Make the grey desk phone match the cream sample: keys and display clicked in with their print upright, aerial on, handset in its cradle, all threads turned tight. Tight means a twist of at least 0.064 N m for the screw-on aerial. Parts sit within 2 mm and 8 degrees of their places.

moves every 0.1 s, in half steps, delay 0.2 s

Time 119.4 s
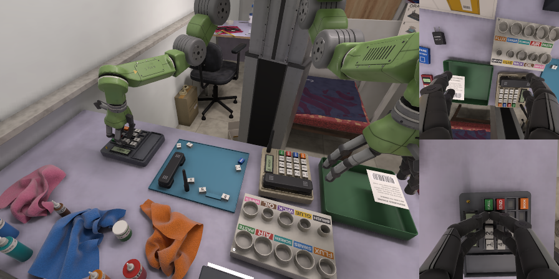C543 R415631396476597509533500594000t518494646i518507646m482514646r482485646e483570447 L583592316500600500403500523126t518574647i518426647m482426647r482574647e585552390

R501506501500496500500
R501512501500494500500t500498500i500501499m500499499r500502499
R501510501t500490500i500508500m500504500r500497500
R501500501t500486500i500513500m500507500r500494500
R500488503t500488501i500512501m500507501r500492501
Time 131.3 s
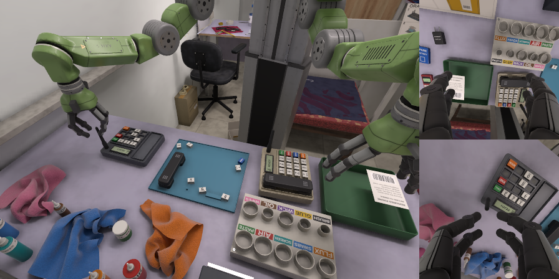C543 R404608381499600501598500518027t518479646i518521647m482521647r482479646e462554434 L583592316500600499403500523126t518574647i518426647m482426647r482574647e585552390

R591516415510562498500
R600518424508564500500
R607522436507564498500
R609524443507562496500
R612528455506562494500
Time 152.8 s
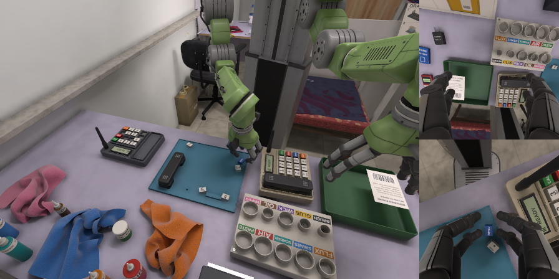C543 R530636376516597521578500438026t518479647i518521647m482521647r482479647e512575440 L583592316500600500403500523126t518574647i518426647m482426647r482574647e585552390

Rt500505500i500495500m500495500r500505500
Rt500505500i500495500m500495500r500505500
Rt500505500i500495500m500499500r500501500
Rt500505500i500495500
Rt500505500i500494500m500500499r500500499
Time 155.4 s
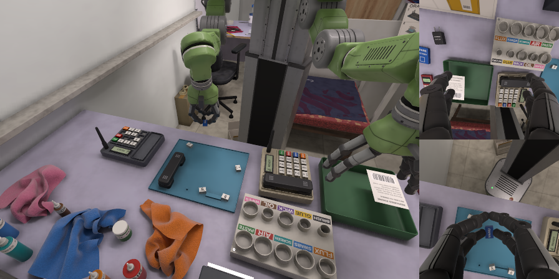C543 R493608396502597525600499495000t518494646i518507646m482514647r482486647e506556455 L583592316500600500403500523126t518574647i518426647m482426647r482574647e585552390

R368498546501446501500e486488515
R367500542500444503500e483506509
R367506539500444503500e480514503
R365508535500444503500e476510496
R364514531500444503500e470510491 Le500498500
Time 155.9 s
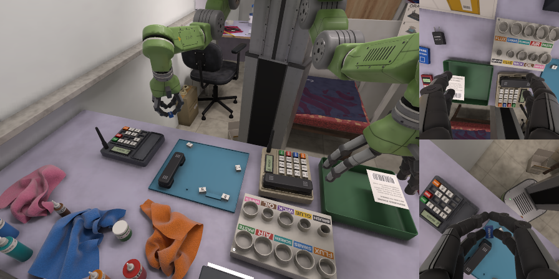C543 R460606407491597523591499541000t518494646i518507646m482514647r482486647e502552460 L583592316500600500403500523126t518574647i518426647m482426647r482574647e585553389

R365520526500446503500
R365528521500446503500
R369538516499444504500
R380560508497444503500
R395578500497446503500
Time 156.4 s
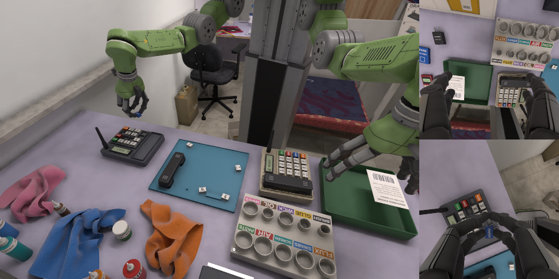C543 R425612413481597517562498578000t518494646i518507646m482514647r482486647e493554457 L583592316500600500403500523126t518574647i518426647m482426647r482574647e585552389

R428580498497460503500
R463570498499480504500
R489544500
R499518499497498503500
hold
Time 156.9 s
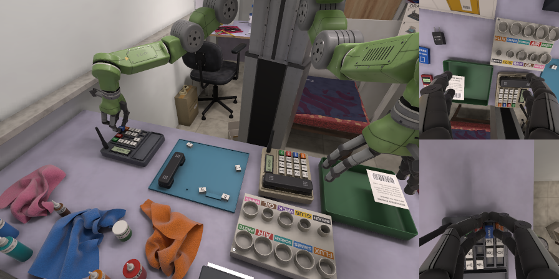C543 R406629412477597510534499594000t518494646i518507646m482514647r482486647e482559454 L583592316500600500403500523126t518574647i518426647m482426647r482574647e585552390

R501500501
R500500503500500500500
hold
R501500501500502500500t500499499i500500499m500496498r500504498
R501504501500504500500t500492500i500507500m500502499r500498499
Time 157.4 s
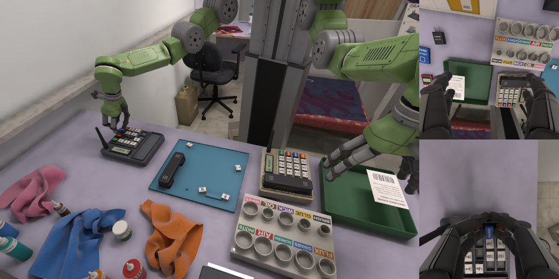C543 R406630412476597508533500594000t518494646i518507646m482514647r482486647e482560454 L583592316500600500403500523126t518574647i518426647m482426647r482574647e585552390

R501504501500504500500t500487501i500513501m500506500r500494500
R501500501t500487501i500514501m500507500r500493500
R501494501i500509501m500507501r500492501
R500488503t500497500m500507501r500492501
R500488503r500496501
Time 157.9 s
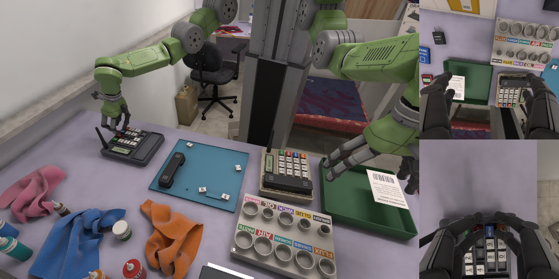C543 R406631412476597509535500594020t518481646i518517646m482517646r482484646e481560453 L583592316500600500403500523126t518574647i518426647m482426647r482574647e585552390

Rm500501500r500499500
Rm500499500r500501500
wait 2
R497498492492498503500m500499500r500501500
R491496480482496508500
R491500483483496506500
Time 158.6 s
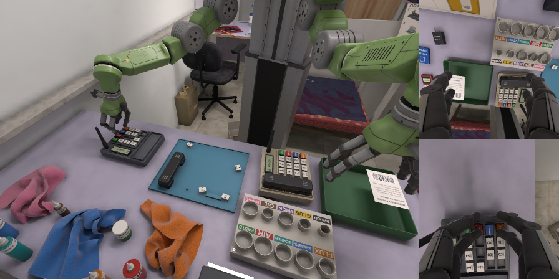C543 R406629412476597509535500594027t518478647i518521647m482522647r482478647e482560454 L583592316500600500403500523126t518574647i518426647m482426647r482574647e585552390

R496504493
R500516500
R500528500
R501530501
hold
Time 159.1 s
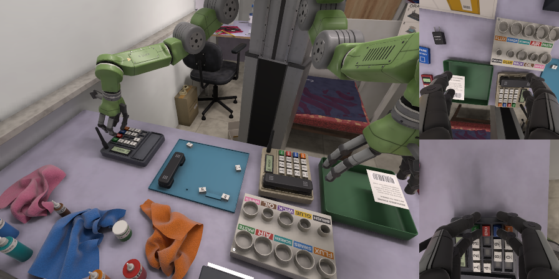C543 R404630409473596500533510594027t518478647i518521647m482521646r482478647e483561455 L583592316500600500403500523126t518574647i518426647m482426647r482574647e585552390

hold
Rm500501503
R503522500499500501500m500501504
R511494497499502501500
R525458494499504501500m500501504
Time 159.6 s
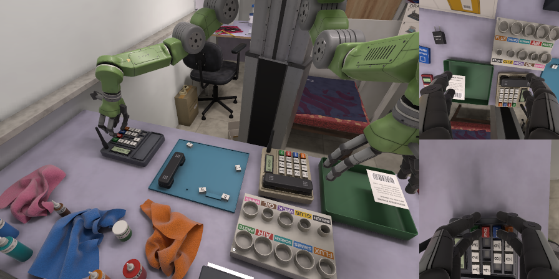C543 R404631409473596500533509594027t518478647i518521647m482521644r482478647e482561454 L583592316500600499403500523126t518574647i518426647m482426647r482574647e585552389

R556440482500514503500m500502503
R593444469501526501500m500499500
R622464461503532500500m500499499
R628478458503534497500m500499498e541490497
R626490457503534497500
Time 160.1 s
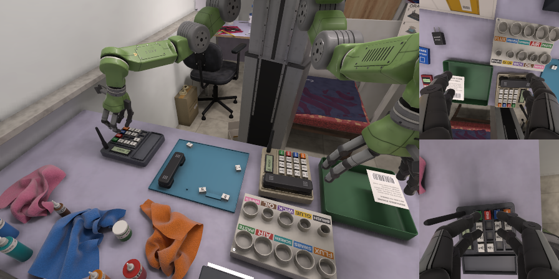C543 R415622405473596502541509591027t518478647i518521647m482523649r482478647e489560456 L583592315500600500403500523126t518574647i518426647m482426647r482574647e585552389

R625496456503534497500
R625500456503534497500
R625500456503536497500
R626502457501536496500
R628504458503534494500
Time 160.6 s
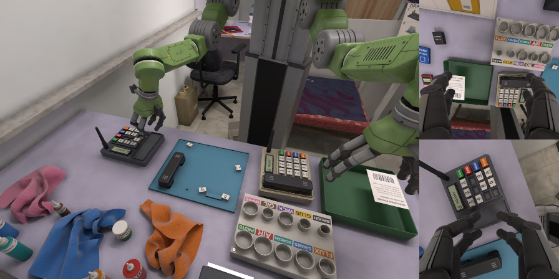C543 R444619395475596511563507577027t518478647i518521647m482521647r482478647e498559455 L583592316500600500403500523126t518574647i518426647m482426647r482574647e585552390

R628506458503534494500
R625508458501534496500
R625512458501536496500
R625512458501534496500
R625516458501534496500
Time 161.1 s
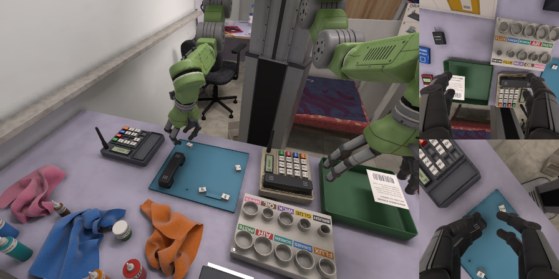C543 R479621383483596520585504553027t518478647i518521647m482521647r482478647e503559447 L583592316500600500403500523126t518574647i518426647m482426647r482574647e585552390

R625522458500534494500
R621532460500536494500
R616540461498534496500e533500448
R588546471498526496500
R553546484498518496500
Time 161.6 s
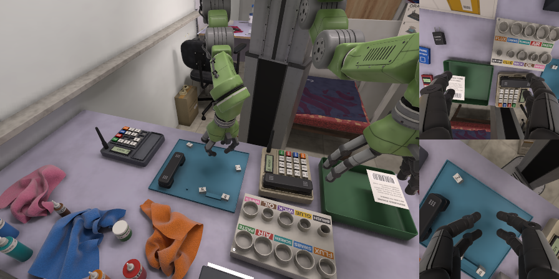C543 R510626373492596526597501525027t518478647i518521647m482521647r482478647e511560434 L583592316500600500403500523126t518574647i518426647m482426647r482574647e585552390

R524532495497510497500
hold
hold
hold
R499514501t500501500i500498500m500498500r500502500
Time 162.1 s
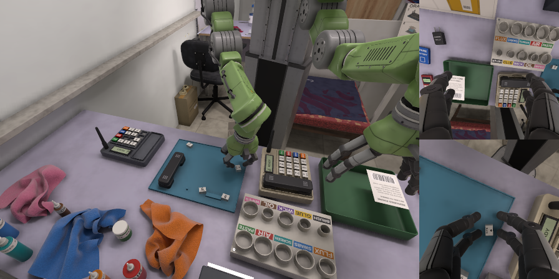C543 R523635368497597526599500512027t518478647i518521647m482521647r482478647e515561428 L583592316500600500403500523126t518574647i518426647m482426647r482574647e585552390

R499524501500498500500t500505500i500495500m500495500r500505500
R499520501i500495500
Rt500505500i500495500m500495500r500505500
Rt500505500i500495500m500495500r500505500
Rt500505500i500495500m500495500r500505500
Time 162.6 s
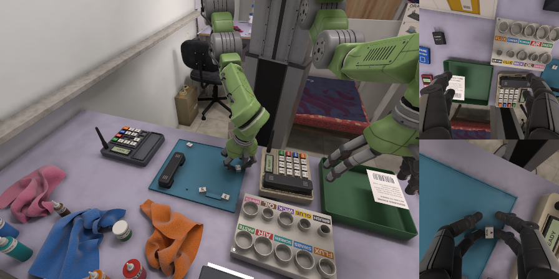C543 R523639368497597526599500512019t518482647i518517647m482518647r482482647e515562427 L583592316500600500403500523126t518574647i518426647m482426647r482574647e585552390

Rt500505500i500494500m500495500r500505500
Rt500505500i500494500m500500499r500500499
Rt500505500i500494500m500500499r500500499
R500500503t500505500i500494499
Rt500503500i500498500m500499500
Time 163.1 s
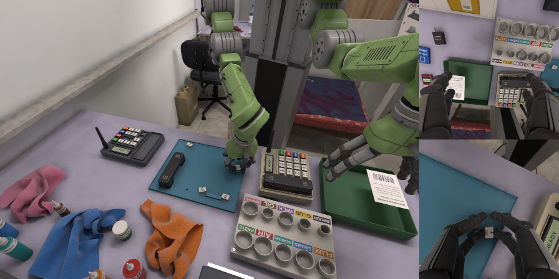C543 R523639368497597526599500512004t518490647i518510647m482515647r482485647e515562427 L583592316500600500403500523126t518574647i518426647m482426647r482574647e585552390

Rt500502498i500495497m500494498r500506498
hold
hold
R500492503t500502499
R497482503
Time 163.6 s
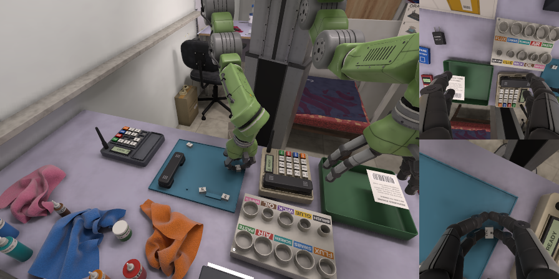C543 R523639368497597526599500512000t518493646i518506646m482514646r482486646e515562427 L583592316500600500403500523126t518574647i518426647m482426647r482574647e585552390

R486458509500508500500
R468440516500520500500
R436436530500542500500
R408446545500562500500
R391460554500574500500
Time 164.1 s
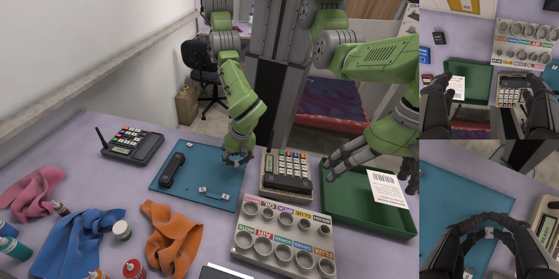C543 R520632369499597525600500506000t518493646i518506646m482514646r482486646e513561430 L583592315500600500403500523126t518574647i518426647m482426647r482574647e585552390

R386472557503578500500
R383480557503578500500
R381486556503576500500
R381492558501576501500
R381494558501576501500
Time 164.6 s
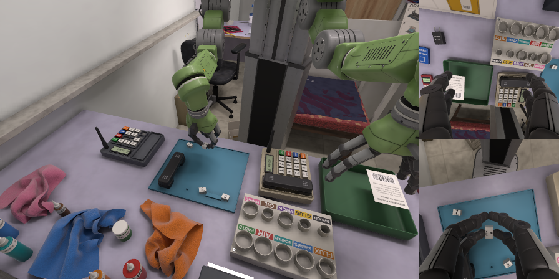C543 R494622381514597521585499448000t518493646i518506646m482514646r482486646e502564444 L583592316500600500403500523126t518574647i518426647m482426647r482574647e585552390

R383498560501576501500
R381502561501576501500
R383508560501576501500
R383512557501576501500
R386520557501576501500
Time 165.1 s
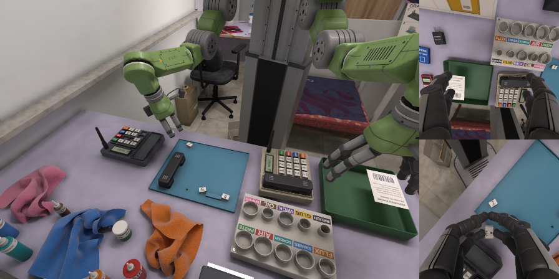C543 R465621395525596508534499406000t518493646i518506646m482514646r482486646e493567453 L583592316500600500403500523126t518574647i518426647m482426647r482574647e585552390

R394530554501572501500
R423540540501554501500
R457542522500532503500
R485528510500516503500
R496510504
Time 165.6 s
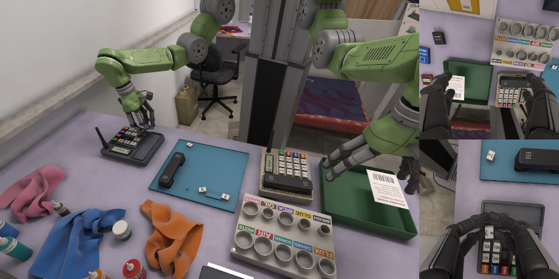C543 R438627407526596493474500404000t518493646i518506646m482514646r482486646e484571457 L583592316500600500403500523126t518574647i518426647m482426647r482574647e585552390

hold
hold
R501506501i500497499
R501514501500498500500t500498500i500501500m500498499r500502499
Rt500491501i500510501m500503500r500497500
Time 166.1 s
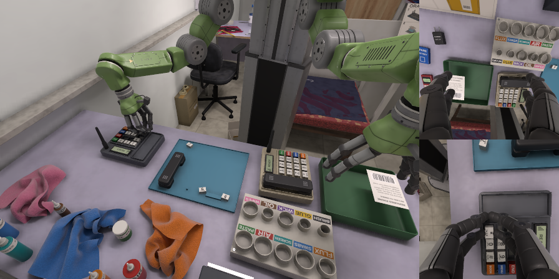C543 R436631408524597491467500406000t518493646i518506646m482514646r482486646e484572458 L583592316500600500403500523126t518574647i518426647m482426647r482574647e585552390

Rt500487501i500515501m500507500r500493500
R500488503t500489501i500514501m500508501r500493501
R500476500499500501500t500494500m500508501
R498476487489504503500m500504501r500498500
R499488477482506505500m500501500
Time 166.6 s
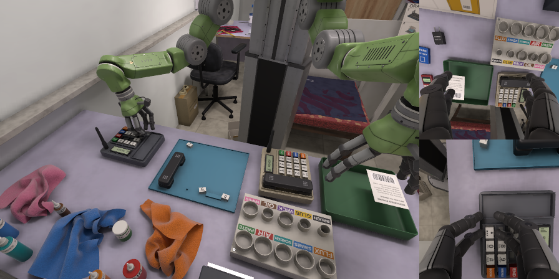C543 R436632408524597492468500405022t518480647i518518647m482519646r482480646e484573457 L583592316500600500403500523126t518574647i518426647m482426647r482574647e585552390

R499498480485504505500m500499500
R500508492
R500520500
R500530503
R500528503
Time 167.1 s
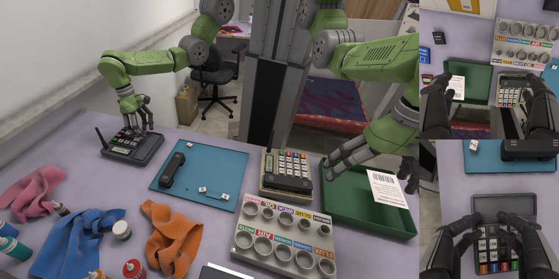C543 R435630404521596482465490407027t518478647i518522647m482522647r482478647e486574459 L583592316500600500403500523126t518574647i518426647m482426647r482574647e585552390

Rr500499503
hold
Rr500498505
R500516500r500497505
R507488493497498500500r500497506
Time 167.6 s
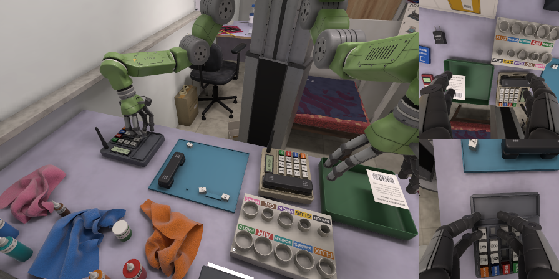C543 R435631405520596483465491407027t518478647i518522647m482522647r482480643e485574459 L584592316500600499403500523126t518574647i518426647m482426647r482574647e585552389

R519460480499496501500
R544454448503496506500r500497503e518488487
R569466425506496511500r500501499e525490477
R584484411507494515500r500502498
R587494409509494517500r500502498
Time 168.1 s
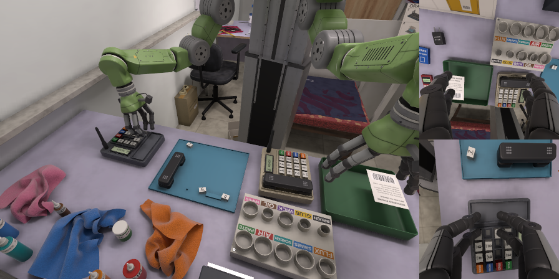C543 R439626399518597484466491406027t518478647i518522647m482522647r482476649e488573457 L582592316500600500403500523126t518574647i518426647m482426647r482574647e585552389

R585502407509494517500
R582506407509496514500r500500499
R581510409509496514500
R581512409507496515500
R581514409507496515500
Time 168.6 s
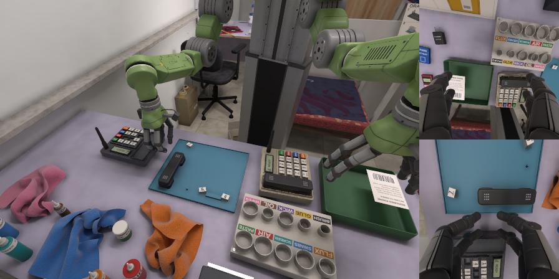C543 R460624376505600493472495404027t518478647i518522647m482522647r482479647e494572447 L583592316500600500403500523126t518574647i518426647m482426647r482574647e585552390

R582516410507496515500
R580522413506494517500
R574532419505494515500
R555536439503498511500
R532536464503498506500
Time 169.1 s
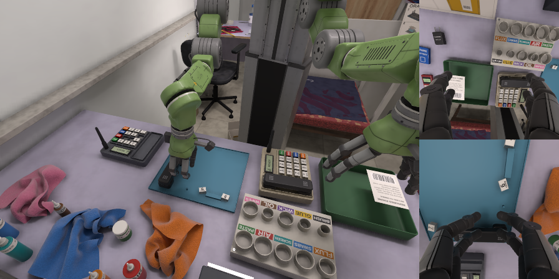C543 R481629353490600502476499403027t518478647i518522647m482522647r482478647e500566428 L583592316500600500403500523126t518574647i518426647m482426647r482574647e585552390

R511524488
hold
R499500504497500500500
hold
hold
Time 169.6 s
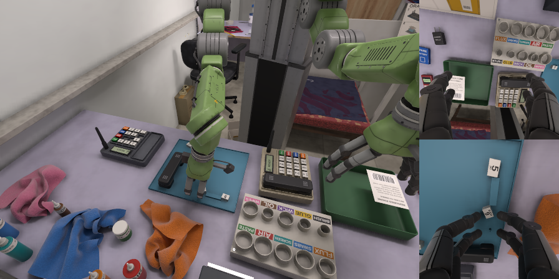C543 R489636343485599505478501403027t518478647i518522647m482522647r482478647e504559417 L583592315500600500403500523126t518574647i518426647m482426647r482574647e585552390

R499512504500502500500t500503500i500496500m500497500r500503500
R499522504500504500500t500505500i500494500m500495500r500505500
R499518504499504499500t500505500i500494500m500495500r500505500
R499506504499502499500t500505500i500494500m500495500r500505500
Rt500505500i500494500m500495500r500505500
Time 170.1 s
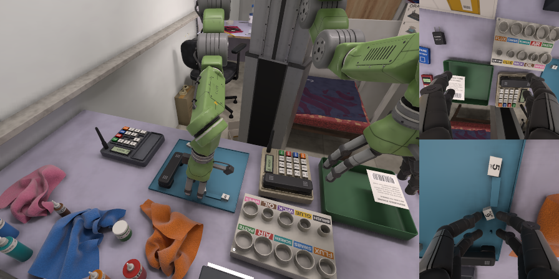C543 R489639344484599504476500403022t518481647i518519647m482519647r482480647e504559416 L583592316500600500403500523126t518574647i518426647m482426647r482574647e585552390

Rt500503500i500498500m500495500r500505500
Rt500500499i500499499m500494500r500505500
Rm500494500r500505500
Rm500494500r500505500
Rm500494500r500505500
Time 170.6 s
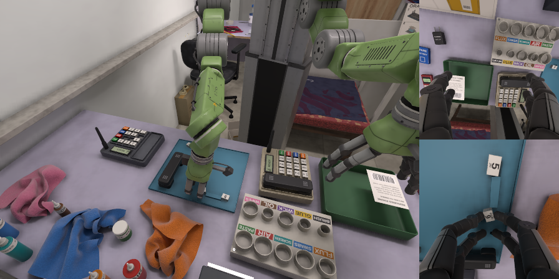C543 R489639344485599504475500403015t518485647i518516648m482512647r482488647e504559416 L583592316500600500403500523126t518574647i518426647m482426647r482574647e585552390

Rt500500501r500505500
Rt500503499i500494498m500495497r500504498
Rt500507498i500489496m500491495r500509495
Rt500510496i500486494m500487493r500512493
Ri500487495m500488494
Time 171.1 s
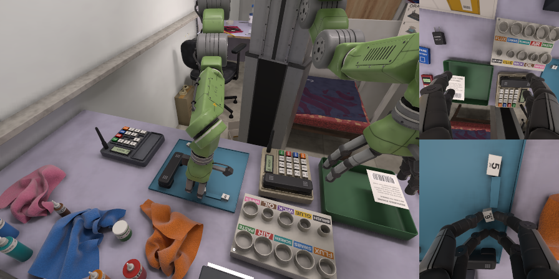C543 R489640344485599504475500403015t518484647i518515647m482506647r482493647e504559416 L583592316500600500403500523126t518574647i518426647m482426647r482574647e585552390

Rt500509496i500487495m500487494r500512494
R500492503
R497482503500498500500
R485466510500486500500m500488494
R467454518500470500500
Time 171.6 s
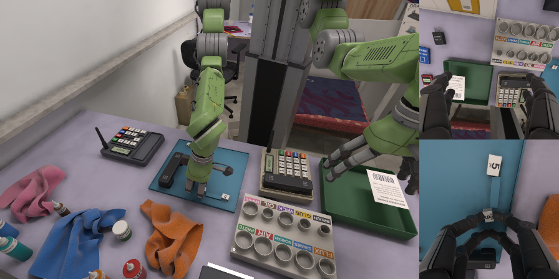C543 R489639344485599504475500403012t518486646i518513646m482505646r482494646e504559417 L583592316500600500403500523126t518574647i518426647m482426647r482574647e585552390

R441454533500444500500
R423464546500420500500
R415476557500408500500
R413482560500406500500
R414486562501408501500
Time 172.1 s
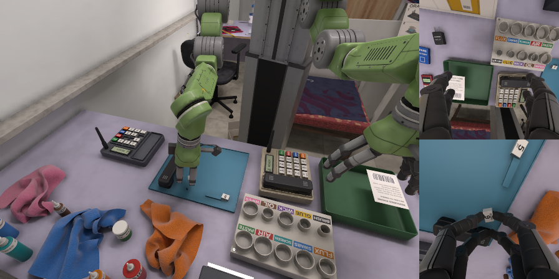C543 R478630349485599498512500401012t518486646i518513646m482505646r482494646e500565427 L583592316500600500403500523126t518574647i518426647m482426647r482574647e585552390

R415488563501408501500
R417492565501406501500
R417494567500406500500
R418494569500406500500
R420494570499406501500
